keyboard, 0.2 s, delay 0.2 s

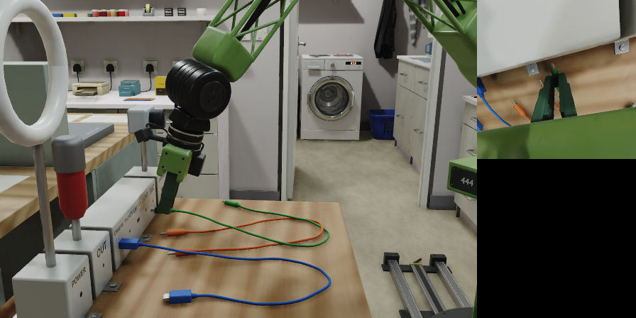R -141 337 863, -29 96 3, 10 0 100, 10. Camera 369, 0 26 97, 100 1 0

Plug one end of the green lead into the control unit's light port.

> a2 w1 x10
